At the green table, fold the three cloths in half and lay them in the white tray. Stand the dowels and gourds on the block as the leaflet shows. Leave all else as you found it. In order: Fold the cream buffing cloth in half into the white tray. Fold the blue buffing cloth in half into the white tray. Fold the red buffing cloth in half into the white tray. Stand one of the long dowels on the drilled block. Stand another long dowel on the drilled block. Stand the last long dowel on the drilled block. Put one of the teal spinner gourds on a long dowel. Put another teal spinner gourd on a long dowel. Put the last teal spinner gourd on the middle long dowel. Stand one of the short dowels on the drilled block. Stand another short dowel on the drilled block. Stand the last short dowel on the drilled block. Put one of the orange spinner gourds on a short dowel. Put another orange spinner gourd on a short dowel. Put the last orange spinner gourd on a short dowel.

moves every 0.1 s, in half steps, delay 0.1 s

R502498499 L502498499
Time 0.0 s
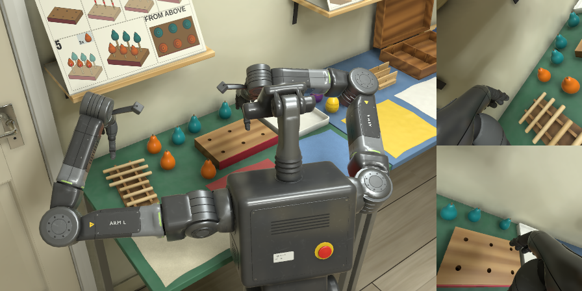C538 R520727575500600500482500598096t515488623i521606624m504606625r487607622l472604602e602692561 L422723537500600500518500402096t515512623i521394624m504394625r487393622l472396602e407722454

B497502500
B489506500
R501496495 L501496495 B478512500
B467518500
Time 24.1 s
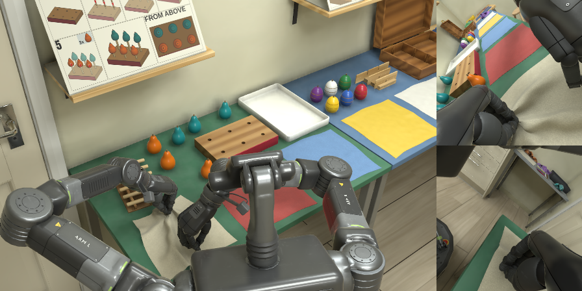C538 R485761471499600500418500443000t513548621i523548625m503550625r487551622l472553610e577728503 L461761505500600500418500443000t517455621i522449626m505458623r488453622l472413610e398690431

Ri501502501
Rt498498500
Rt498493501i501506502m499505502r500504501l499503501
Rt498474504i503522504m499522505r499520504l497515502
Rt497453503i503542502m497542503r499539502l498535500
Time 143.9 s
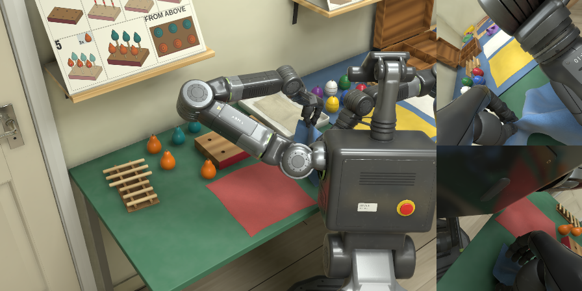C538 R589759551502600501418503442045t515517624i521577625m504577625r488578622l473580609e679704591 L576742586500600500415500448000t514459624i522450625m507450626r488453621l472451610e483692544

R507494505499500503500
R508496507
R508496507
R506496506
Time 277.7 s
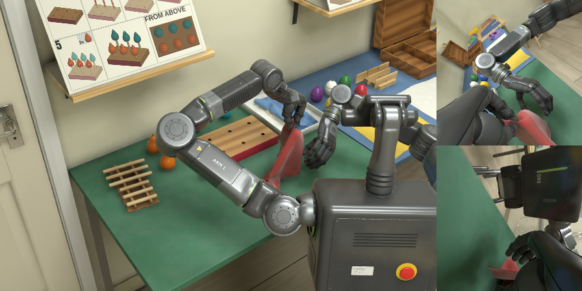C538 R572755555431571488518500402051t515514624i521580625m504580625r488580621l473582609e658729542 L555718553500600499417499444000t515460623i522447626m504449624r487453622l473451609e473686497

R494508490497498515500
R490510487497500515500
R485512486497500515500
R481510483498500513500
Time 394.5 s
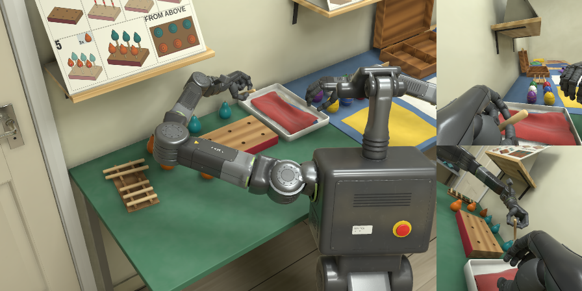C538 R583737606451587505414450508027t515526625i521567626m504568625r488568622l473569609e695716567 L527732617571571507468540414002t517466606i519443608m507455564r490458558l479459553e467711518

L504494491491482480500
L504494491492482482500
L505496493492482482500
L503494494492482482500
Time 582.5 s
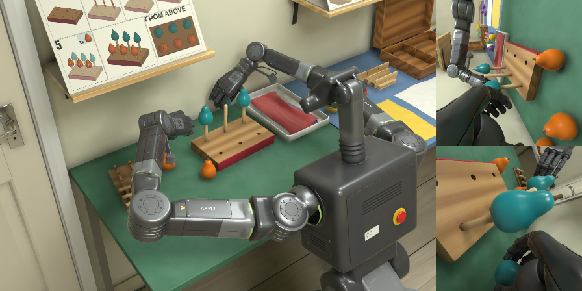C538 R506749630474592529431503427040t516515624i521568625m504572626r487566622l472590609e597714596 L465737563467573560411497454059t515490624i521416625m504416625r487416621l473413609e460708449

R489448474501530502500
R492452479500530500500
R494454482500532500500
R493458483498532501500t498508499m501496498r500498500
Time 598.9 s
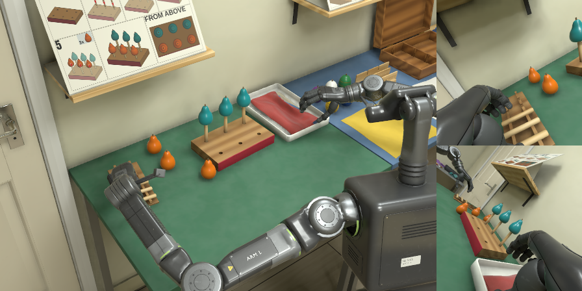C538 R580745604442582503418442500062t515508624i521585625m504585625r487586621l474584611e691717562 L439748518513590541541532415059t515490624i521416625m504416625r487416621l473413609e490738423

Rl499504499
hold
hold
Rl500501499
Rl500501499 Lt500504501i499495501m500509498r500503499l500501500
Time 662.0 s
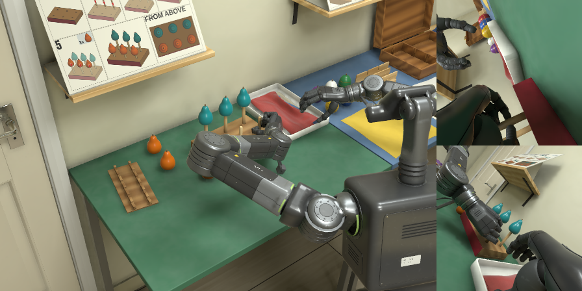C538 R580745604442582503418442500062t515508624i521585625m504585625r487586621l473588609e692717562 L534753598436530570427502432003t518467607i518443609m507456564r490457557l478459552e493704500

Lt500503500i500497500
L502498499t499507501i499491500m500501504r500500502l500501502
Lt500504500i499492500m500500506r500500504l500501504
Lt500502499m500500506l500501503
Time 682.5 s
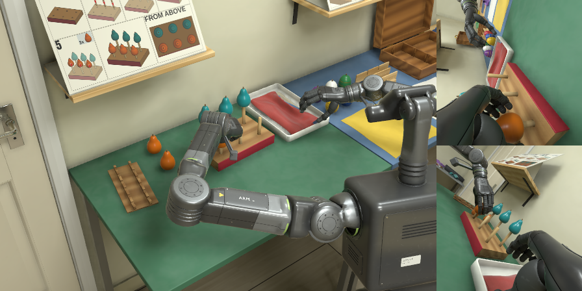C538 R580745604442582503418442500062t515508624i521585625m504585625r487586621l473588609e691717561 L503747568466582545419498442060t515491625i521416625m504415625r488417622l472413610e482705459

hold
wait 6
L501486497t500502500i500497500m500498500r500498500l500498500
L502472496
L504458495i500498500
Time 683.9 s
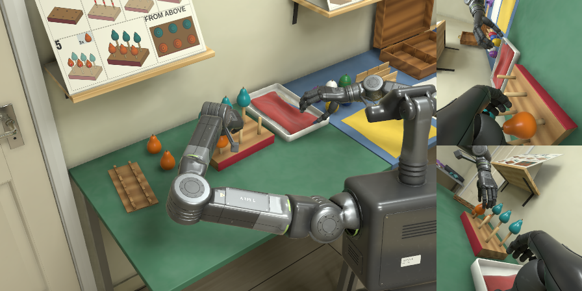C538 R580745604442582503418442500062t515508624i521585625m504585625r487586621l473588609e691717562 L503737566465582545419498441065t515493625i521413625m504413625r488412622l472412610e482703457

L490456471499494498500
L484462468500494500500
L477470467500494500500
L466486473498494501500
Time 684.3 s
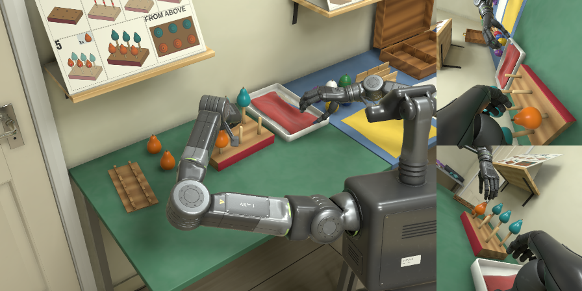C538 R580745604442582503418442500062t515508624i521585625m504585625r487586621l473588609e691717561 L501729561464583543422499438065t515493625i521413625m504413625r488412622l472412610e482705453

L459502480498492501500
L454512485497492499500
L455516487499494498500
L456518491500494500500
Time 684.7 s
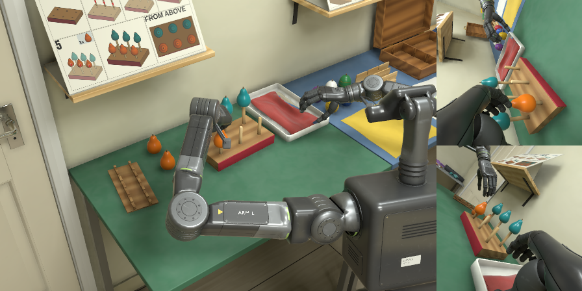C538 R580746604442582503418442500062t515508624i521585625m504585625r487586621l473588609e691717562 L493728556462583541425498434065t515493625i521413625m504413625r488412622l472412610e481711450

L459522496498494501500
L459524501498492501500
L460528502498492501500
L463530503500494500500
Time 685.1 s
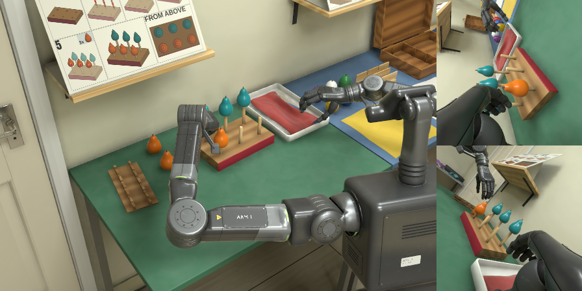C538 R580745604442582503418442500062t515508624i521585625m504585625r487586621l473588609e691717561 L483733556461584538428498431065t515493625i521413625m504413625r488412622l472412610e481715449

L464530505500494500500
L465530507500494500500
L464530509498494501500
L466530508498494501500
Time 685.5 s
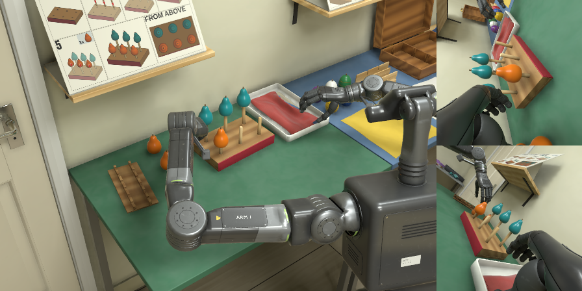C538 R580745604442582503418442500062t515508624i521585625m504585625r487586621l473588609e691717562 L475740557460584536431498428065t515493625i521413625m504413625r488412622l472412610e481716449

L466532508500494500500
L466532508500494500500
L466532508500492500500
L467532510498492501500
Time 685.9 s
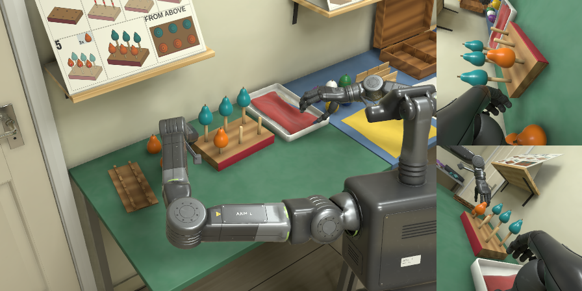C538 R580745604442582504418442500062t515508624i521585625m504585625r487586621l473588609e691717561 L467747559458584534434498425065t515493625i521413625m504413625r488412622l472412610e481715450

L468530509500494500500
L476524507500496500500
L483518503
L492506502
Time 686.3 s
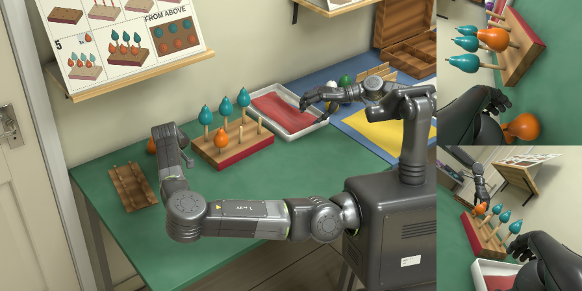C538 R580746604442582504418442500062t515508624i521585625m504585625r487586621l473588609e691717561 L460754561457585531438497422065t515493625i521413625m504413625r488412622l472412610e481712453

hold
hold
hold
hold
L502496496500498500500
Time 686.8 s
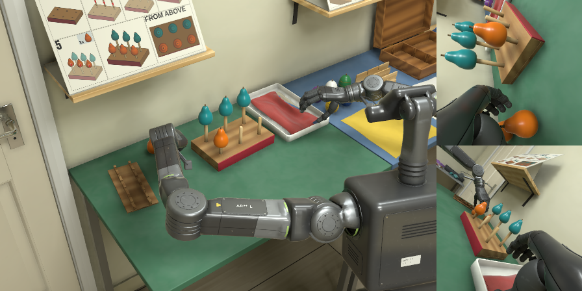C538 R580745604442582504418442500062t515508624i521585625m504585625r487586621l473588609e692717561 L459756561457585531438497422065t515493625i521413625m504413625r488412622l472412610e481712454

L502502496
L503512498
L503520498
L503522498
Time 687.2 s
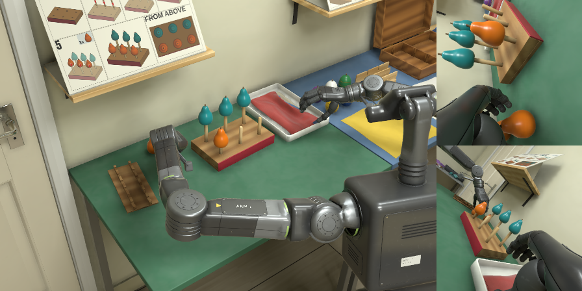C538 R580745604442582504418442500062t515508624i521585625m504585625r487586621l473588609e691717561 L459758561457585531439497421065t515493625i521413625m504413625r488412622l472412610e481712454

L502524496
L502522496
L502516496
L503506498
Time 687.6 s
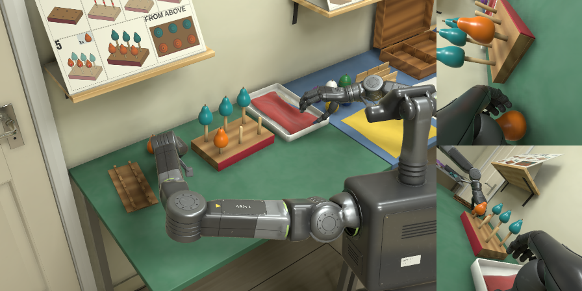C538 R580746604442582503418442500062t515508624i521585625m504585625r487586621l473588609e691717561 L459763561457585531439497421065t515493625i521413625m504413625r488412622l472412610e481713454

L503500498
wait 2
Lt500496500i500506500m500505500r500505500l500502500
Ll500502500
Lt500496500i500506500m500505500r500505500l500501499
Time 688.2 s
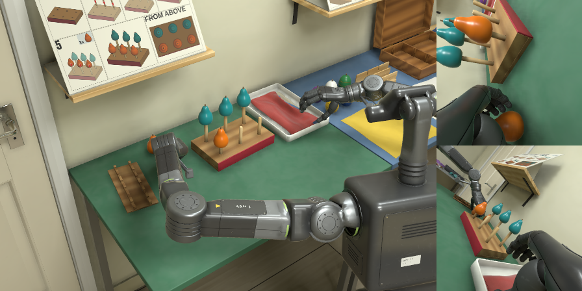C538 R580745604442582503418442500062t515508624i521585625m504585625r487586621l473588609e691717561 L459764561457585531439497421064t515493625i521414625m504414625r488413622l473413610e481714454

Lt500496500i500505500m500505500r500505500
Lt500496500i500505500m500505500r500505500l499497498
Lt500496500i500505500m500505500r500505500l499496498
Lt500496500i500505500m500505500r500505500l499492498
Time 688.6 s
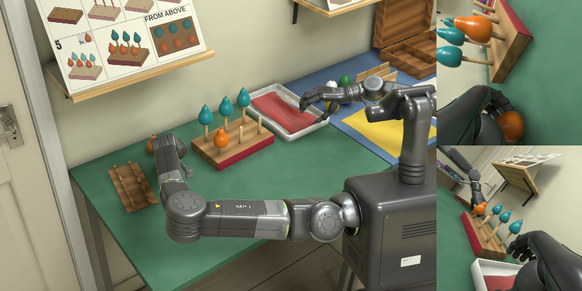C538 R580745604442582503418442500062t515508624i521585625m504585625r487586621l473588609e691717561 L459764561457585531439497421051t515488625i521422625m504421625r488420622l473417611e481714454

Lt500496500i500505500m500505500r500505500
Lt500496500i500504500m500505500r500505500
Lt500501500i500501500m500501500r500505500
Lt500495500i500501500r500505500
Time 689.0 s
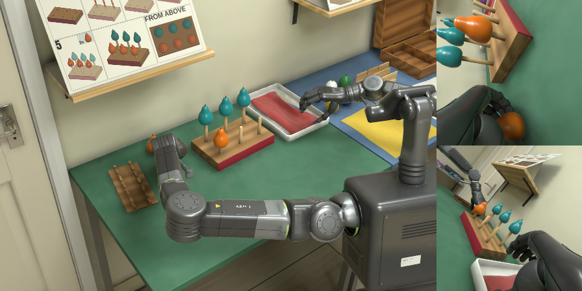C538 R580745604442582503418442500062t515508624i521585625m504585625r487586621l473588609e691717561 L459764561457585531439497421044t515485625i521427625m504426625r488426622l472410609e481714454

Lt500490498i500503499m500501499
Lt501487498i500505499m500502499
Lm500504499
Li500507499m500506499r500501500
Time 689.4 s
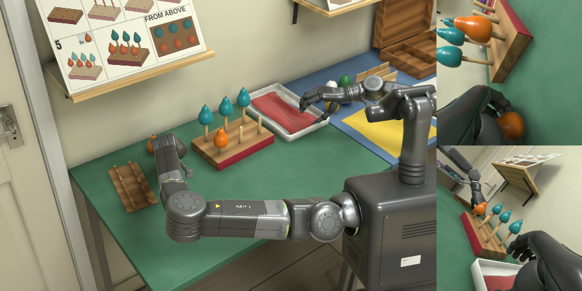C538 R580745604442582503418442500062t515508624i521585625m504585625r487586621l473588609e691717561 L459764561457585531439497421042t515483624i521427625m504425625r488431622l472410609e481714454

hold
Lt500490499
hold
hold
hold
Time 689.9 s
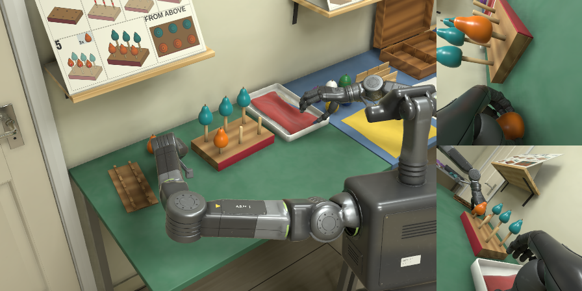C538 R580745604442582503418442500062t515508624i521585625m504585625r487586621l473588609e691717561 L459764561457585531439497421041t515483624i522428625m504426625r488432622l472410609e481714454

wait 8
L503484498
L503470498
L504454495
L506444494
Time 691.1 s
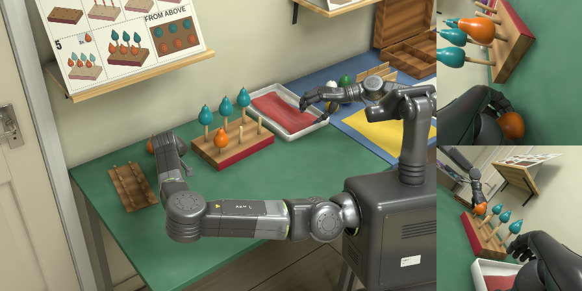C538 R580746604442582503418442500062t515508624i521585625m504585625r487586621l473588609e691717561 L459761561457585531438497421041t515483624i522428625m504426625r488432622l472410609e481713453

L514444492
L524448489
L535454485500502500500
L542458485
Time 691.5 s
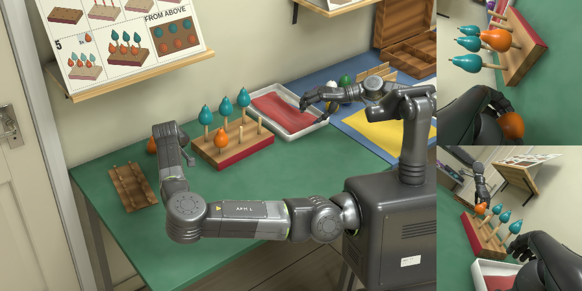C538 R580745604442582503418442500062t515508624i521585625m504585625r487586621l473588609e691717561 L462751560457585531438497421041t515483624i522428625m504426625r488432622l472410609e481713452

L547462485
L548464486
L550466490500502500500
L551466492
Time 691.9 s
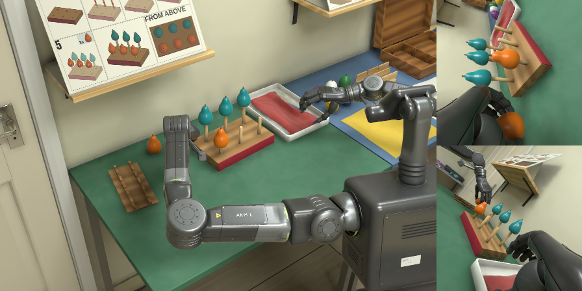C538 R580745604442582503418442500062t515508624i521585625m504585625r487586621l473588609e691717562 L470743557457585531438497422041t515483624i522428625m504426625r488432622l472410609e481716449

L549466493
L548464495
L550466499500502500500
L551466501e501480509
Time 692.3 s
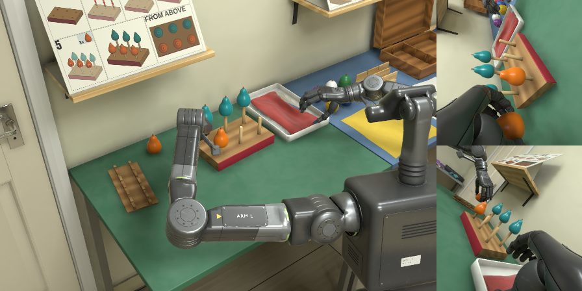C538 R580745604442582503418442500062t515508624i521585625m504585625r487586621l473588609e691717562 L480737556457585532437497422041t515483624i522428625m504426625r488432622l472410609e481714449

L551468501
L551470501
L552468502500502500500
L552470507
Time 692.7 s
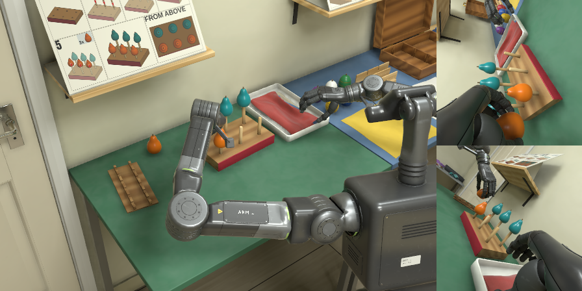C538 R580746604442582503418442500062t515508624i521585625m504585625r487586621l473588609e691717562 L490731556457585532437497423041t515483624i522428625m504426625r488432622l472410609e481710451

L553474511
L554478513
L553482516500502500500
L553484520
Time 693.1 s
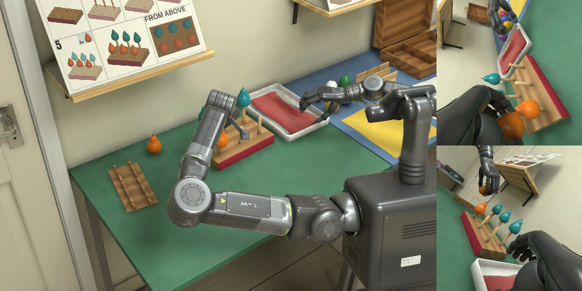C538 R580745604442582504418442500062t515508624i521585625m504585625r487586621l473588609e691717562 L501726559458585532436497423041t515483624i522428625m504426625r488432622l472410609e483701454

L548494528
L545504534
L538512538
L533516541502502499500
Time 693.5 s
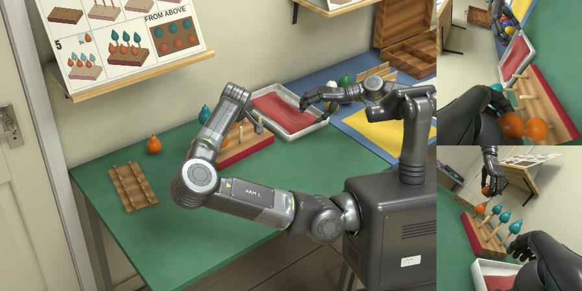C538 R580745604442582503418442500062t515508624i521585625m504585625r487586621l473588609e691717562 L510725565458585532435497424041t515483624i522428625m504426625r488432622l472410609e486691460

L529518543
L527520542
L524524542t501489498i499505499r500502500
L523524540e515490549
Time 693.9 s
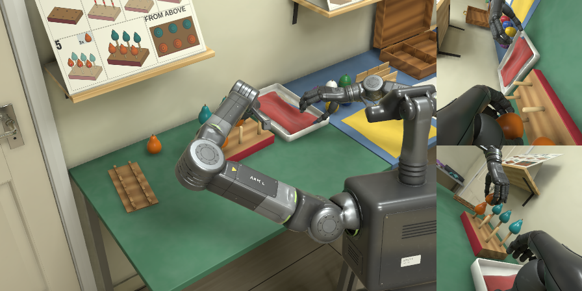C538 R580746604443582503418442500062t515508624i521585625m504585625r487586621l473588609e691717562 L516729574458585532435497424040t515483624i522429625m504426625r488432622l472410609e489685469

L518520531
L512516521
L506506510
hold
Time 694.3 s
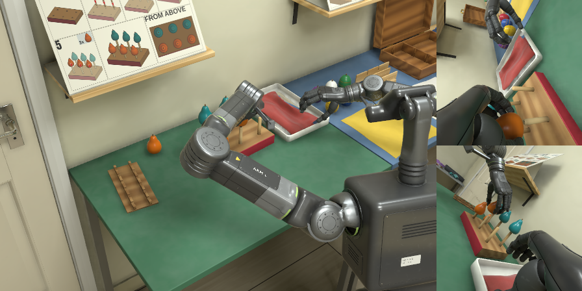C538 R580746605442582503418442500062t515508624i521585625m504585625r487586621l473588609e691717562 L520734581458585533435497424040t516483624i521428625m504426625r488432622l472410609e492684477

hold
hold
L502500499
L502504499503500501500t499489498
L503506498504500500500
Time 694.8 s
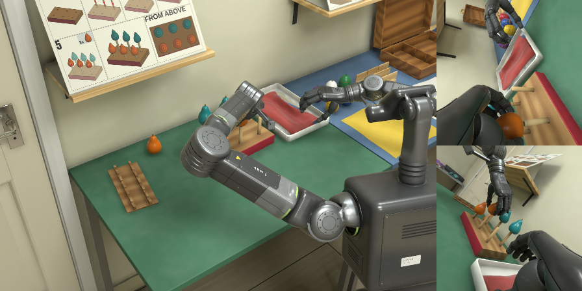C538 R580745604442582504418442500062t515508624i521585625m504585625r487586621l473588609e691717562 L520735581458585533435498424040t516483624i521428625m504426625r487432622l472410609e492684477

L503506498503500498500
L503506498503500498500
L502506499
L502502499502500499500
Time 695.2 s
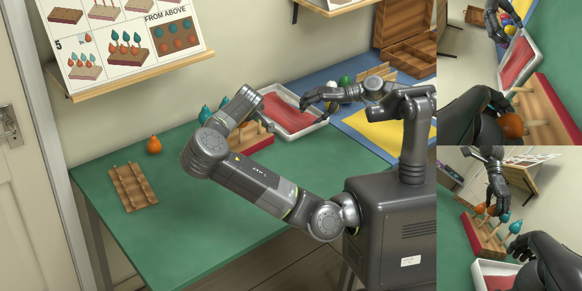C538 R580745604442582503418442500062t515508624i521585625m504585625r487586621l473588609e691717562 L520736582459584535435500424040t516483624i521428625m504426625r487432622l472410609e491685477

hold
hold
L503500498502500499500
hold
